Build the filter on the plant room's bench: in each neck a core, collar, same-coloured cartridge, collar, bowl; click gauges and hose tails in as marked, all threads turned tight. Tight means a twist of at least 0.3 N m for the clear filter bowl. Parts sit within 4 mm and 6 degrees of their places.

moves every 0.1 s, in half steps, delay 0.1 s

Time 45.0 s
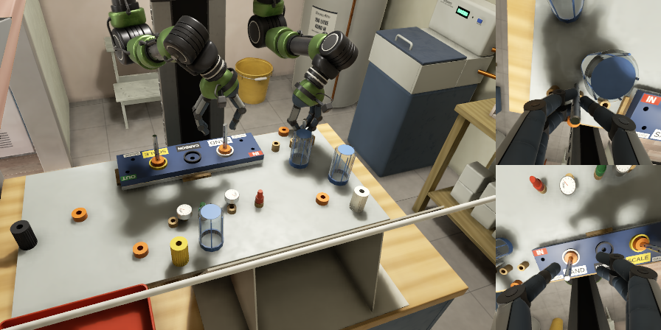C542 R488644445499600499402499480052t500465645i512534647m488534647e425620508 L546660471500600500412500453000t500510646i512491647m488494647e520623553

R436538386500540500500 L499498501t500495498i500503498m500502499
R437540387500538500500 L499494501t500494498i500503498m500503499
R437538387499538501500 L500484503m500502499
R437538387497536500500 L499472501
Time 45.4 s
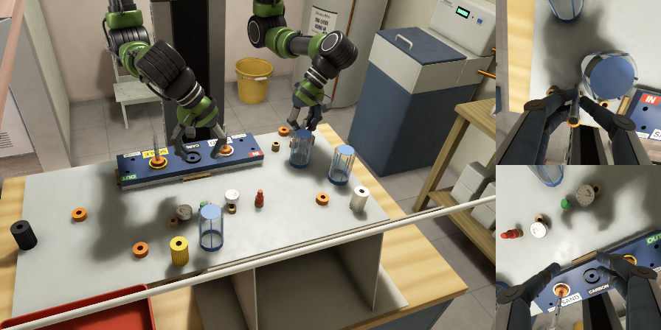C542 R477650425499600501400499504052t500465645i512534647m488534647e424619501 L546660471500600500412500453000t500509645i512491647m488495646e520623553

R437538387497534500500 L496448501
R437540387497534500500 L487424499499502499500
R437540387497532500500 L466408495493506499500
R437540387497532500500 L441404486487512499500
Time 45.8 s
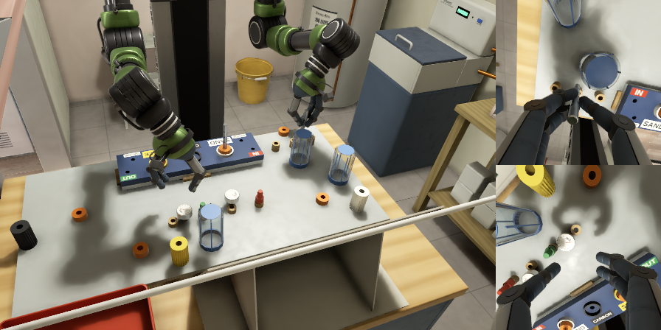C542 R465658402499600501404499527052t500465645i512534647m488534647e424615489 L544649470500600499411500454000t500508645i512491647m488496646e521623551

R437538387499530499500 L416412479484518502500
R440538393499528499500 L401424472486522503500
R447536406497524500500 L390438470492524503500
R459532422497520500500 L384448467496524504500m500502499
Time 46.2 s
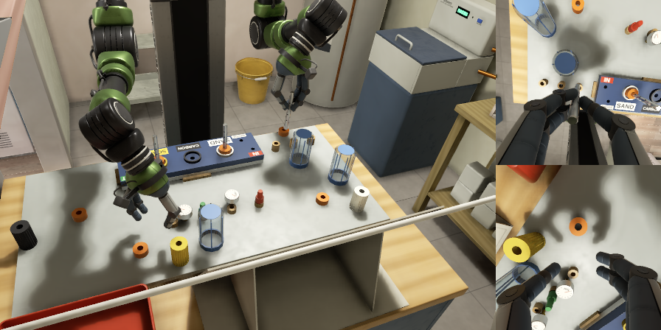C542 R456664385500600501409500541052t500465645i512534647m488534647e423610479 L531636466500600491407496464000t500508645i512491647m488496646e521623549

R471528446 L381456467500522503500
R483522469499508501500 L380462465503522503500
R491514489 L378468467504520501500
R497504497 L377472465507520501500
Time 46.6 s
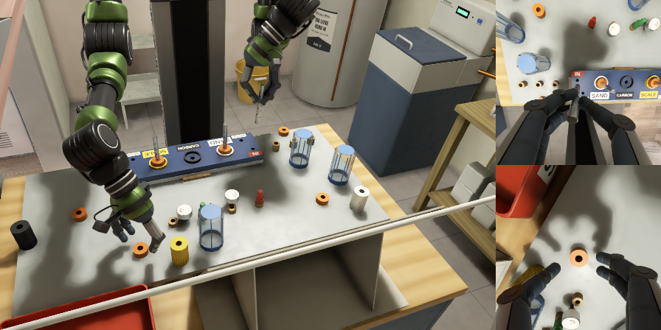C542 R451669376500600501412500548052t500465645i512534647m488534647e422604470 L510629459498600492403496477000t500508645i512491647m488496646e521622541

L375480464511518497500
L375492464514516494500
L378512464510514496500
L384532467506512497500
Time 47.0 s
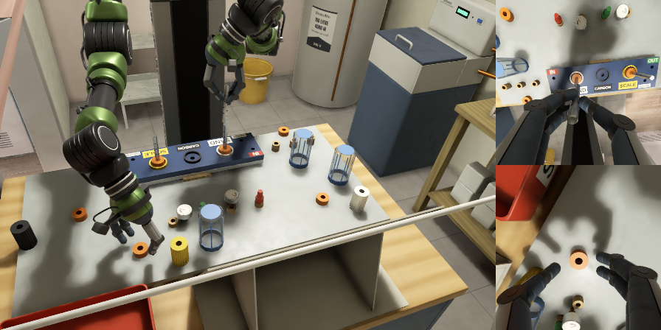C542 R451670375499600500413499549052t500465645i512534647m488534647e422603469 L489626453500600499401500487000t500508645i512491647m488496646e516619529

L401558472503510500500
L422578479500508500500
L450586488
L475582494
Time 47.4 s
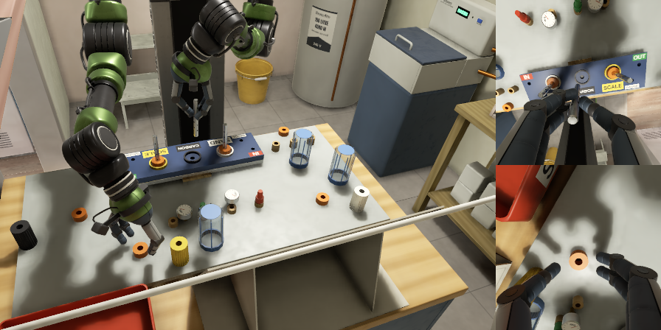C542 R451670375500600500413500549052t500465645i512534647m488534647e422603469 L472636448501600501400501493000t500508645i512491647m488496646e510617524

L490564499
L499542501
L500522503
L503508503499500501500
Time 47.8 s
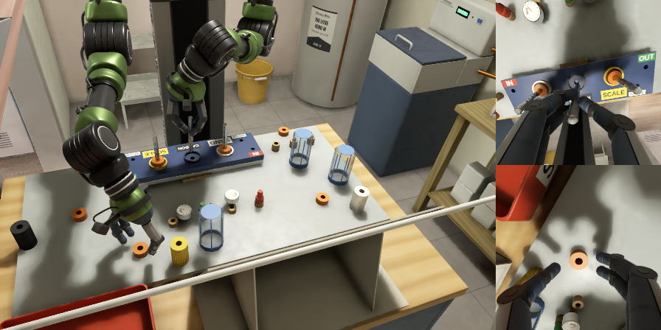C542 R451670376499600500413500549052t500465645i512534647m488534647e422603469 L470647447501600501400501493000t500508645i512491647m488496646e510618526

R500498503
hold
L500498503
hold
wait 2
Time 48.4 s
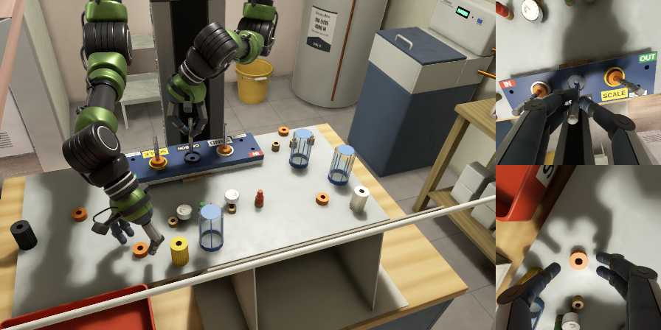C542 R451670376500600500413500549052t500465645i512534647m488534647e422603469 L470647447500600500400500493000t500508645i512491647m488496646e511618527

hold
R503498503 L503498503
R506498503
hold
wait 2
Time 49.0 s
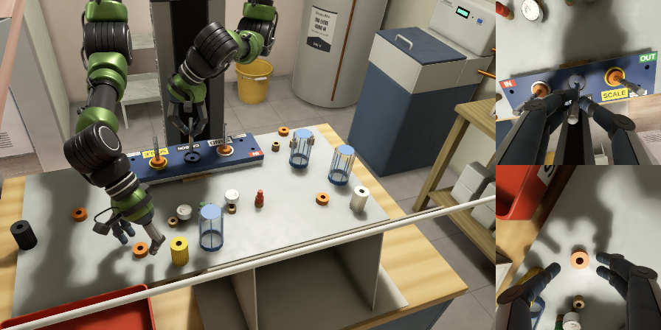C542 R452670376499600500413500549052t500465645i512534647m488534647e422603469 L470647447500600500400500493000t500508645i512491647m488496646e511618527

R500508503499500499500t500504500i500495500m500496500 L501502504497500497500
R500518503t500505500m500495500 L500506506496500496500
R499524504i500495500m500495500 L500512506496500493500
R500522503t500505500i500494500m500495500 L500516506496500493500
R500514503t500505500i500494500m500494500 L500516506
